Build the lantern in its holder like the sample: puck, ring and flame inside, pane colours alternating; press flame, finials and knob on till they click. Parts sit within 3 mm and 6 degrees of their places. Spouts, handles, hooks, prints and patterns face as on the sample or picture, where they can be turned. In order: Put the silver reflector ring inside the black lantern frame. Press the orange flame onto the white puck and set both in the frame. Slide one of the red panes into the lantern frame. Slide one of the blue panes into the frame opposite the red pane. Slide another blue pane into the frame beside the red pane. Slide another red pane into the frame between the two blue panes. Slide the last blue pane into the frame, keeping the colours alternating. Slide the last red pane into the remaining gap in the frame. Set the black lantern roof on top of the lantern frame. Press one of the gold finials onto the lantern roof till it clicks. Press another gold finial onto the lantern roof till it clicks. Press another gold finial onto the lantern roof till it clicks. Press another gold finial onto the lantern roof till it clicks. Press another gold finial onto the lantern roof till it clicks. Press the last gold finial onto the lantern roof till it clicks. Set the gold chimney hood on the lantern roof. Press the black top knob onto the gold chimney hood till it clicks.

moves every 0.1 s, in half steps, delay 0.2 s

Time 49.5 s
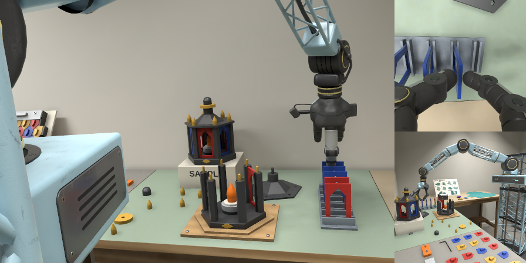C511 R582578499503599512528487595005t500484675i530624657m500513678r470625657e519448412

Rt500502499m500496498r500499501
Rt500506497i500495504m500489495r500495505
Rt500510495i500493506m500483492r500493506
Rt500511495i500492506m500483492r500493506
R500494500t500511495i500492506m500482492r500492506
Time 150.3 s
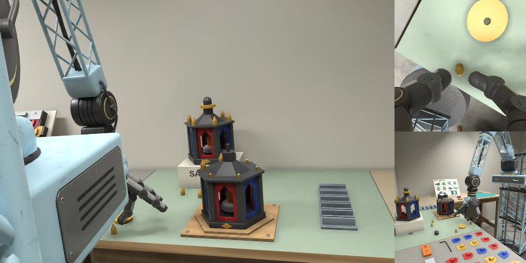C511 R436596470502600501596498529022t500476676i530625657m500521678r470625657e425420425

Rt500504500m500496500
Rt500504500m500496500
Rt500504500m500496500
Rt500504500m500496500
Rt500499500m500499500
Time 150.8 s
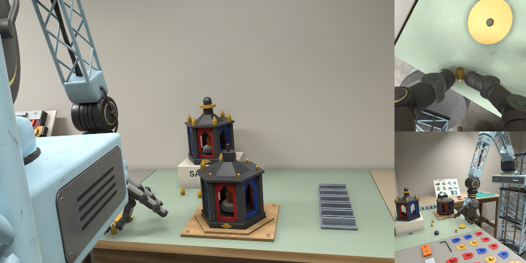C511 R436599470502600501596498529010t500482675i530625657m500515678r470625657e425422427

Rt500502499i500498502m500495498r500499501
R500496500t500506498i500493506m500490496r500495504
R500484500t500508497i500493506m500488495r500492506
R504464500500502500500i500492506r500493506
R513442499500506500500t500508497i500492506m500488495r500492506
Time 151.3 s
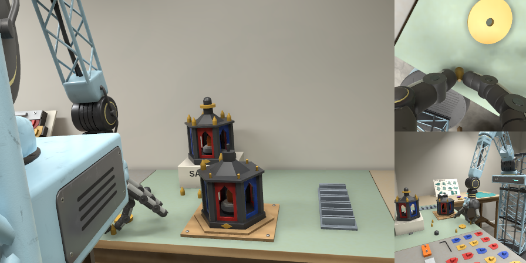C511 R436598470502600501596498529006t500483676i530623659m500512678r470623658e425422426

R531428497500516500500i500492506r500492506
R553424494500528500500i500492505r500492506
R573424493500536500500t500508497i500492505r500492505
R579424493498538499500i500492505r500493504
R577426492497540501500i500492505r500497502
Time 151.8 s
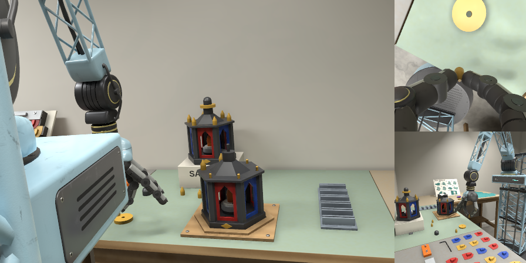C511 R442584469502600501598498519005t500484675i530610668m500512677r470611668e426411419

R577430492498540499500i500492504r500495502
R578436490500540500500
R578444490500540500500
R579454493498540499500i500496501r500495502
R579464495498538499500i500497501r500494503
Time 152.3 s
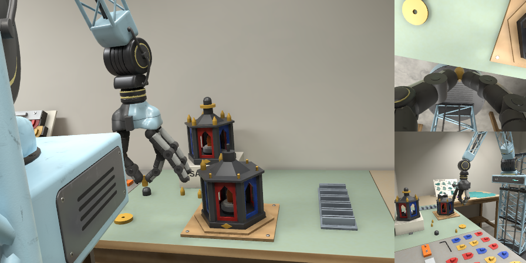C511 R461566467501600500599499484004t500484675i530598675m500512677r470601673e431401409

R577474494498538499500
R578480490500540500500
R578486490500540500500
R577488492500540500500
R573488493498536499500
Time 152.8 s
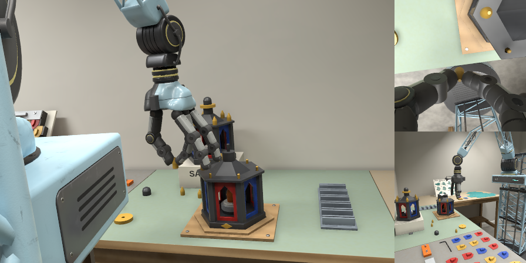C511 R481557465501600499587499451004t500484675i530595676m500512677r470595676e436398407

R564490494499532497500
R546500496501522498500
R522514498500512500500
R507518498
hold
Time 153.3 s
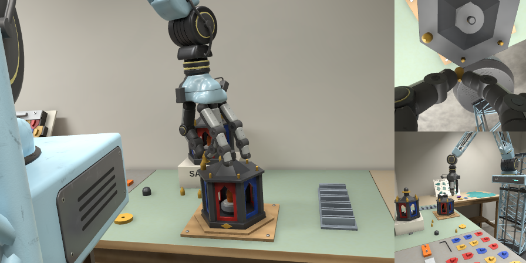C511 R498555463501600499569498428004t500484675i530595676m500512677r470594677e441400409

R500502500501500498500
hold
R500500500
hold
hold
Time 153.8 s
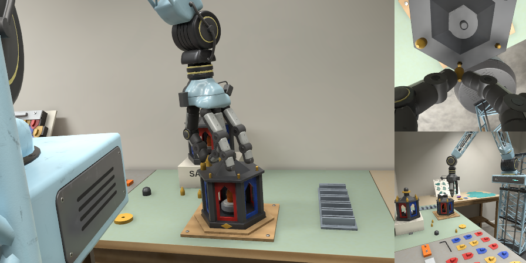C511 R499558463501600499568498426004t500484675i530595676m500512677r470594677e442402411

R500506500
R500516500
R503524499501500498500
R501524498
R499522497
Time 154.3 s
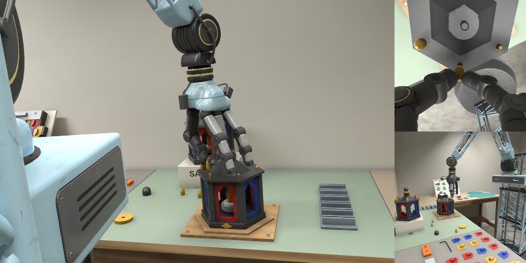C511 R499560463502600499568498426004t500484675i530595676m500512677r470594677e442402412

R500516500
R502510501
hold
hold
hold
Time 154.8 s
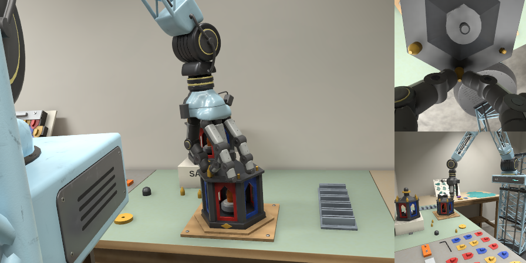C511 R499564463502600499568498427004t500484675i530595676m500512677r470594677e443405414

R500506500t500514494i500503499m500480491r500503498
R500512500t500521490m500469484r500504498
R500520500t500522489i500501500m500468482r500502499
R500526500m500468482r500499500
R500530500i500498501m500467482r500498501
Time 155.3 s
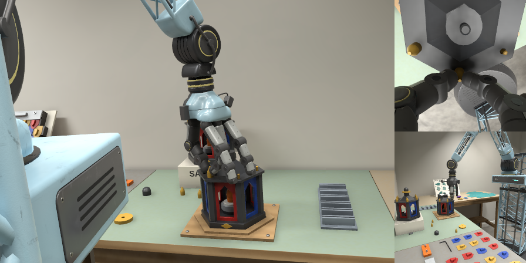C511 R499565463502600499568498426003t500485675i530597675m500511677r470597675e443405415

R500534500
R501534498
R501530498
R500524500
R500514500
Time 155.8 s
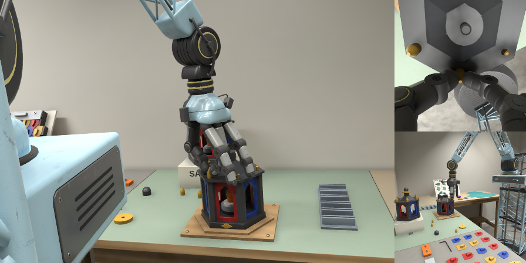C511 R499566463503600500568498426003t500486674i530596676m500512676r470595676e444406415

R500506500
R500500500
R500500500
R500500500
hold
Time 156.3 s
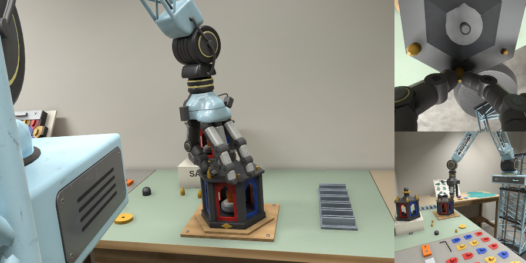C511 R499565463502600499568498426003t500485674i530596676m500511677r470595676e443406415

hold
Rt500517493i500498501m500475487r500498501
R500500500t500512496m500482492
R500498500t500509497m500487495
R500496500t500507498m500490496
R500494500t500505498m500492497
R500492500t500504498i500501499m500494497r500501499
R500492500t500504499i500504498m500495498r500504498
Rt500503499i500507496m500496499r500507497
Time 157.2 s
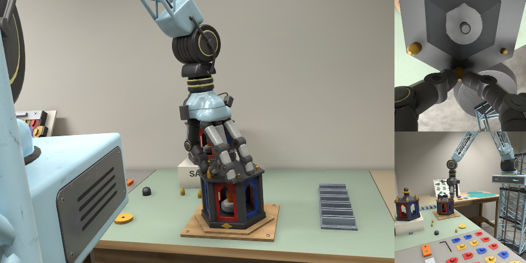C511 R499564463502600499568498427004t500484676i530594677m500512678r470594677e443405414

Ri500509496m500497499r500509496
Ri500509495r500509495
Ri500508495m500498499r500509495
R500494500t500501500i500501499m500499500r500502499
R500482500t500499500i500495503m500499500r500495503
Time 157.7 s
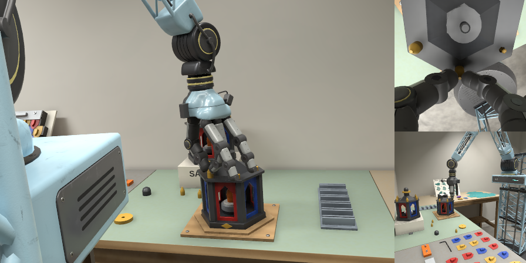C511 R499563463502600499568498427003t500485675i530603672m500511677r470603672e443405414

R500466500m500501500
R500450500t500498500i500501500m500503500r500499500
R484450509500498500500t500494500i500512492m500507500r500512492
R455460528500496500500t500492500i500516489m500509500r500516489
R426482550500492500500i500515489r500517489
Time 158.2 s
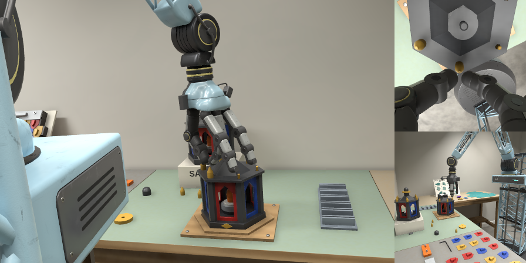C511 R499557463502600499568498427004t500484675i530602673m500512678r470602673e442401411

R409504562498490499500i500511492
R403520567497488501500r500507495
R401528566499488502500i500504497r500504497
R403532567502490501500i500502498
R404540563502490501500
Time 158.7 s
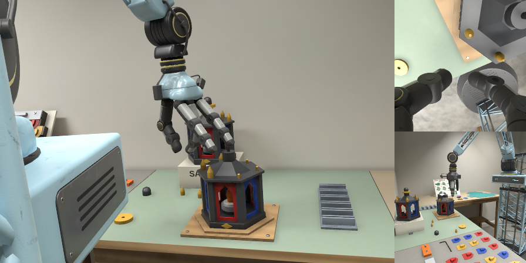C511 R481554475503600498573497431021t500477675i530622659m500521678r470622659e430402411

R408550560501490503500
R412558559501490503500
R419566558502490501500
R420570556500490500500
R421574552500492500500
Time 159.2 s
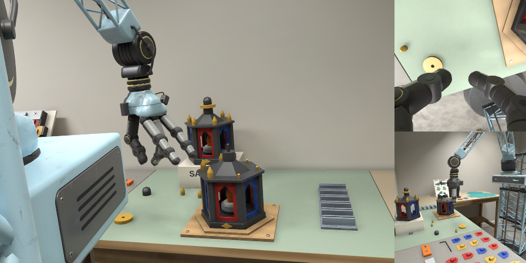C511 R458565491502600499578498438021t500477675i530624657m500521678r470623658e420414419

R421574552501492503500
R427572548502492501500
R437564545502492501500
R452552531
R475538516
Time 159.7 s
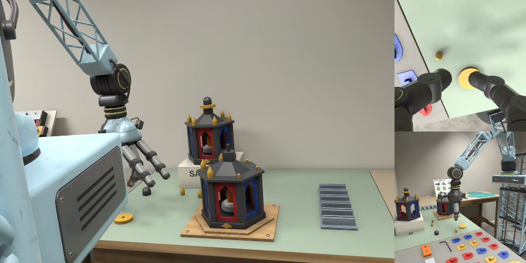C511 R438583504502600498583497444021t500477675i530624657m500521678r470623658e410431429

R494524504
hold
hold
hold
hold
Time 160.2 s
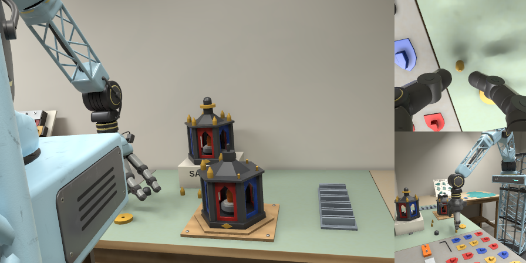C511 R432592509502600498584498446021t500477675i530624657m500521678r470623658e407440432

R502506501502498501500
R503514499
R501524498
R501530498t500501500m500499500
R500526500t500504500m500496500
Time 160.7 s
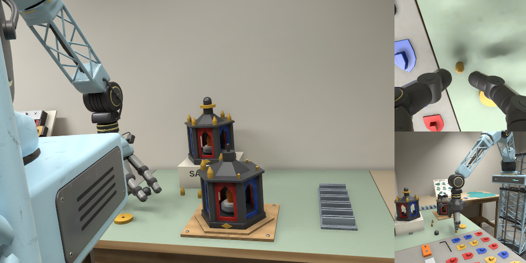C511 R432593509501600499585499447021t500477675i530624657m500521678r470623658e408440433

R502518501
R500508500t500504500m500496500
Rt500504500m500496500
Rt500504501m500496501
Rt500504500m500496500
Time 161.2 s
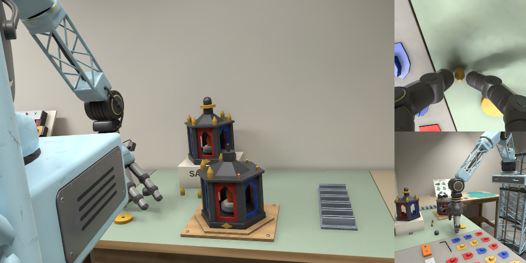C511 R432599509501600499585499447014t500480675i530624657m500517678r470623658e408444435

Rt500504500m500495500
Rt500501499m500497499
Rt500504498i500497503m500493497r500499500
R500496500t500507497i500494505m500488495r500495504
R500486500t500508497i500493506m500487495r500492507
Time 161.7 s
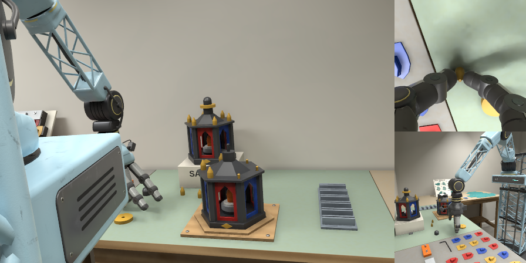C511 R432599509501600499585499447007t500483676i530624657m500514678r470623658e408444434

R511468498500502500500t500508497i500492506r500493505
R528452493500504500500t500509497i500492506m500488495r500494504
R549438488500508500500i500492506r500495503
R563426485500510500500i500492505r500492505
R573420480500512500500t500508497i500492505r500492505
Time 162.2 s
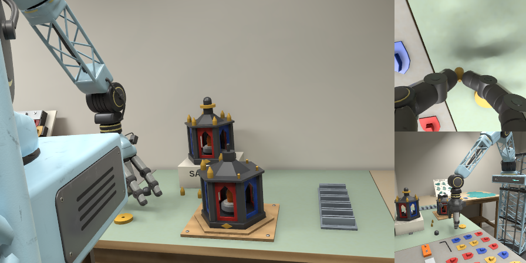C511 R435592508501600500584499445005t500484675i530613666m500512678r470611668e409439433

R577416482500512500500i500492505r500493504
R577418482498512499500i500492505r500495502
R577418482497512501500i500492504r500497502
R576418483497512501500r500496502
R577418482498512499500
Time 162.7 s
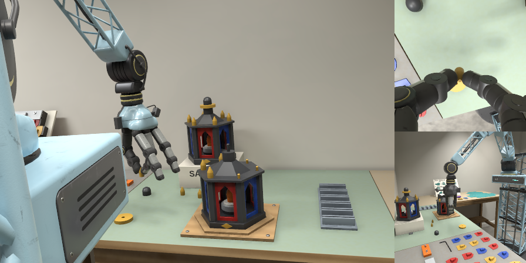C511 R454571503501600500577499437005t500484676i530601673m500512678r470601674e417425427

R580422480498514499500i500497501r500498500
R582428479500514500500r500498500
R593440479500514500500r500497501
R603456476498516499500
R605474475498518499500
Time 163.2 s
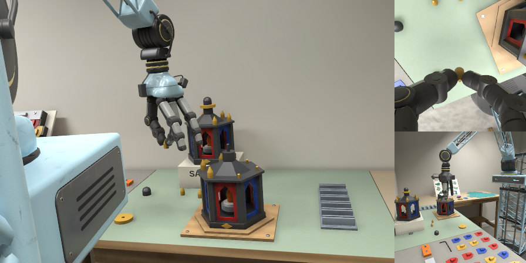C511 R474552498501600500570499428005t500484676i530595676m500512678r470596675e426413420

R607488476500518500500
R610500474500518500500
R612508473498518499500
R610512472498518499500
R610512474500518500500
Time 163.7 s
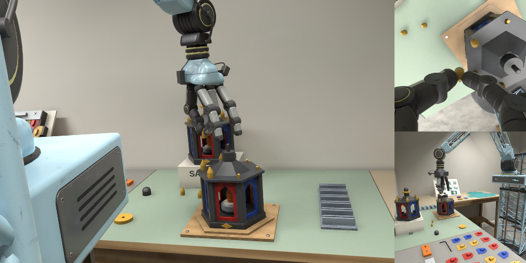C511 R501547492500600499558499418005t500484676i530595676m500512678r470594676e439411419

R594520477501516498500
R568538484501510498500
R533548491501506498500
R513538499500502500500
R503522499
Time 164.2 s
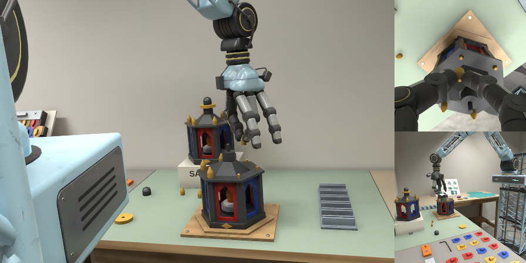C511 R523554486501600498547498412005t500484676i530595676m500512678r470594676e452417424

R500510500
R498502499
hold
hold
hold
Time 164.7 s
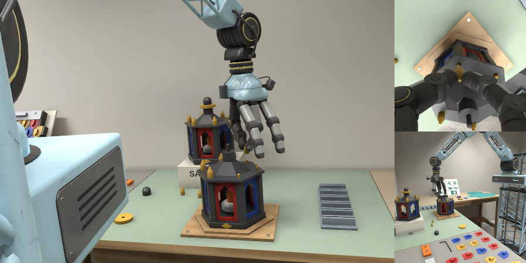C511 R524558486500600498546498411005t500484676i530595676m500512678r470594676e454420426

R499508502501500498500
R497514501499500497500
R497522501499500497500
R500522500499500497500
R500522500
R500516500
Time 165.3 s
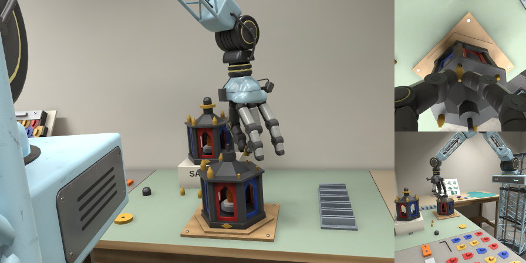C511 R524560486502600498546497411005t500484676i530595676m500512678r470594676e453421427

hold
hold
R501500498
hold
R500500500
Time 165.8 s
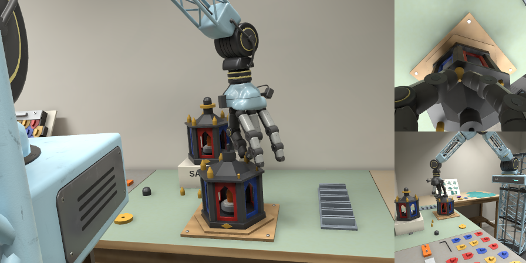C511 R524564486502600498546497411005t500484676i530595676m500512678r470594676e454423428

R500502500t500514494i500503499m500479490r500503498
R500508500t500521490m500469483
R500516500t500522489i500501500m500467481r500502499
R500522500t500522489i500499501m500467481r500500501
R501528498i500498501r500498501
R501532498i500498501
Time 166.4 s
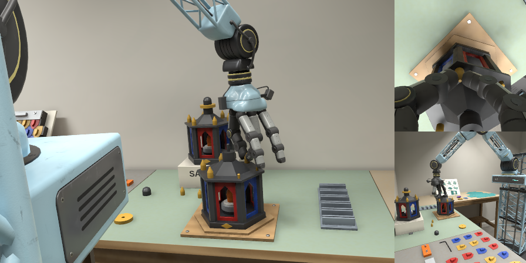C511 R524565486502600498546497411003t500486675i530598675m500512677r470597675e454424428

R501534498
hold
R501528498
R501518498
R501510498
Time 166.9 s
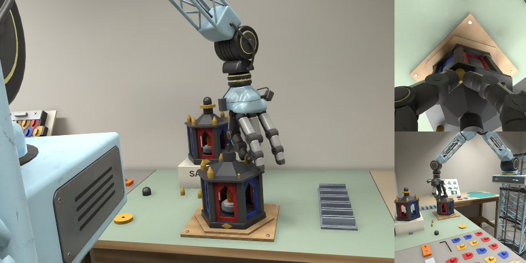C511 R524566487503600498546497411003t500486674i530595676m500513677r470595676e454424429

R501502498
R501498498
hold
hold
Rt500517493i500498500m500473487r500499501
Rt500512496m500481492
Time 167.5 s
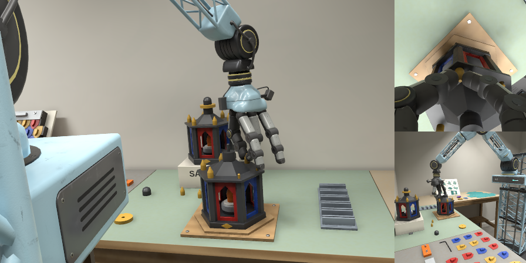C511 R524565486502600498546497411003t500486675i530595676m500512677r470595676e454424428

R500498500t500509497m500485494
R500494500t500507498m500489496
R500492500t500506498i500501500m500491497
R500492500t500505498i500502500m500493497r500501499
R500492500t500504498i500504498m500494498r500504498
Ri500506497m500496498r500507497
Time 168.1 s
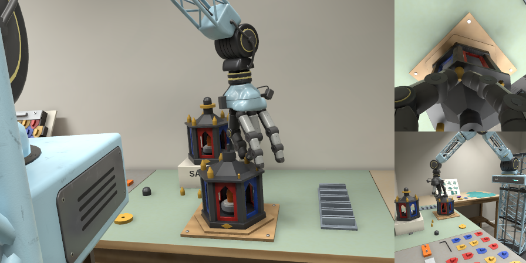C511 R524564486502600498546497411004t500485676i530594676m500512678r470594677e454423428

Rt500503499i500509496m500497499r500509496
Ri500509495r500509495
Rt500502499i500508495r500508495
R500494500t500501500i500501499m500499500r500502499
R500484500t500500499i500496503m500499500r500495503
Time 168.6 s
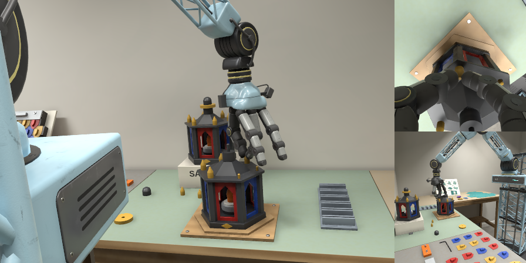C511 R524564486502600498546497411003t500485675i530604671m500512678r470604672e454423428

R500468500t500499500m500501500
R497454501501498498500t500498500i500497502m500502500r500497502
R488454510501490496500t500494501i500510494m500506500r500511493
R469466525504478495500t500491501i500515490m500509500r500516489
R456478539505466493500i500515490m500508500r500516489
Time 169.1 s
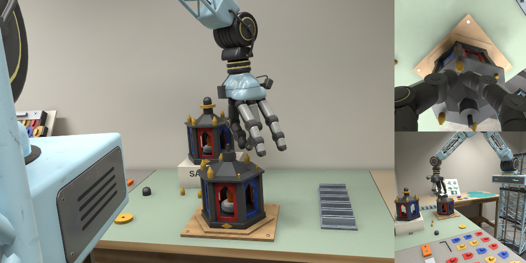C511 R524556487503600498547497412005t500485675i530602673m500513678r470602673e452420426

R452482544505462493500i500512490r500512491
R451480546507460494500i500508493r500508494
R451478546508460495500i500504496r500505496
R454488545509460493500i500503497
R454502545509462493500i500503497
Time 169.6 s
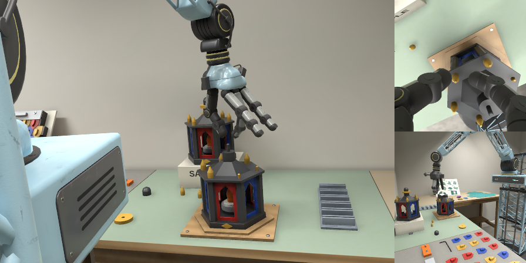C511 R513550497508600505571497430022t500476676i530619662m500521678r470623658e446415423

R451520546508462495500
R452536544510462497500i500507494
R454546545510460497500
R454550545511460498500i500507493
R454556543511462498500i500503497
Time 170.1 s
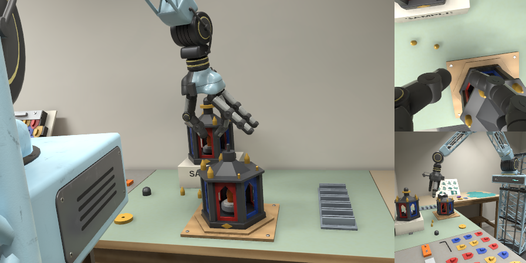C511 R501554509509598515591498458022t500476676i530620661m500521678r470624657e445414422

R458566540511466500500i500502498
R469584531509474499500i500503498
R483602517504486500500i500504496
R494608504i500502498
R500600500502500501500
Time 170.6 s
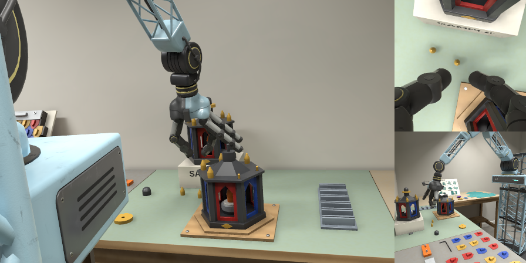C511 R491571519506597524599498486022t500476676i530623658m500521678r470624657e451421427

R503578499
R503552499
R500528500502500501500
hold
hold
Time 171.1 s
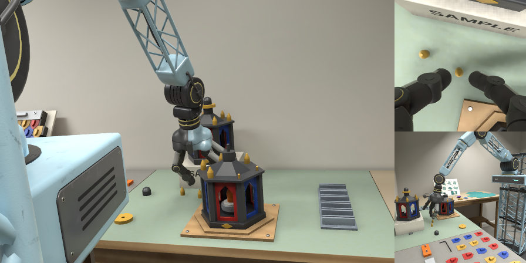C511 R491591519505597525599498487022t500476676i530625657m500521678r470624657e456435435

R501500498
hold
hold
R501506498
R501514498
R501526498
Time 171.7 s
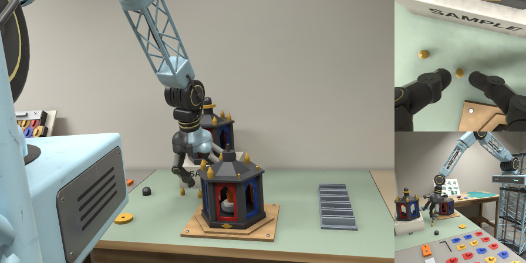C511 R490592519505597525599498487022t500476676i530625657m500521678r470624657e457435435

R503530499t500502500m500499500
R501526498t500505500m500495500
R500518500t500505500
Rt500505500m500495500
R500504500t500505500m500495500
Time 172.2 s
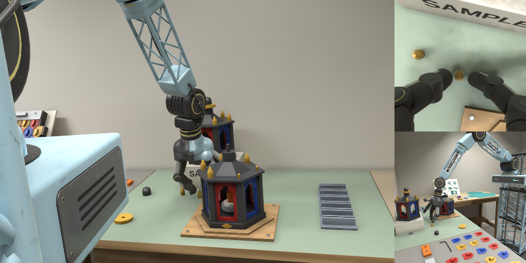C511 R491598518505597525599498487017t500479676i530625657m500519678r470624657e458439436

Rt500505500m500495500
Rt500505500m500495500
Rt500502499m500497499
Rt500505497i500496504m500492496r500498502
Rt500507496i500493506m500487494r500494505
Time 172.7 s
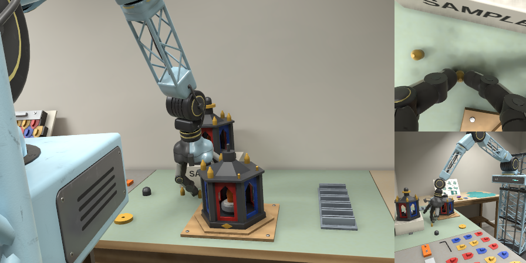C511 R491599519505597525599498487007t500484677i530625657m500514679r470624657e458440437

R500494500t500508496i500493506r500491508
R500484500t500508497i500492506m500487495r500492507
R500464500i500492506r500492506
R503440499i500492506r500492505
R522424498500492500500i500492505
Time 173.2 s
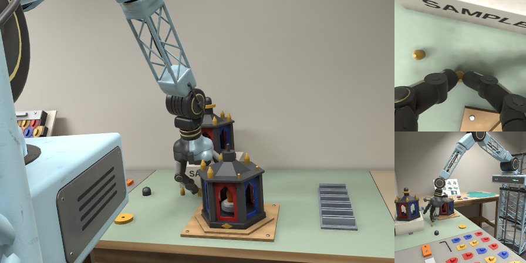C511 R491597519505597525599498487005t500485675i530616664m500513678r470616665e458439436

R551418495500482500500i500492505m500488495r500499500
R581424494500474500500i500493504
R596432495500468500500i500492504
R598440494498466499500
R600440494497466501500i500494503
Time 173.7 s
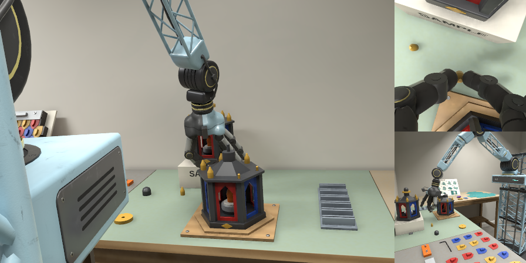C511 R502579518502596526600498500005t500484675i530604672m500513678r470602674e464428429

R600442490499464502500i500494502
R599442485500464500500
R587448472500462500500
R566454460500462500500
R545464442500462500500
